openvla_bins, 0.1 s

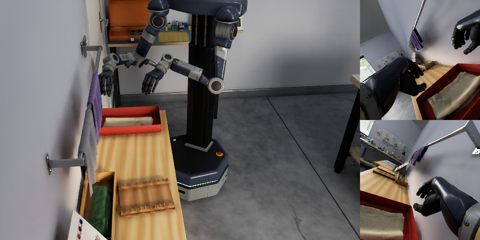R -366 -136 1837, 4 99 -14, -10 -13 -99, 23, tips 15 28 125, 21 66 126, 4 66 125, -12 66 121, -28 68 109. L -176 -146 1855, -32 94 -7, 20 14 97, 22, tips 15 -28 124, 21 -66 125, 4 -66 125, -12 -66 121, -28 -68 109. Base. Camera 1057, 1 -84 -54

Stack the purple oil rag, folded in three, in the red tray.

128 128 128 128 128 128 62 128 128 128 128 128 128 128 128 128 128 128 128 128 128 128 128 128 128 128 128 128 58 128 128 128 128 128 128 128 128 128 128 128 128 128 128 128 130 135 126
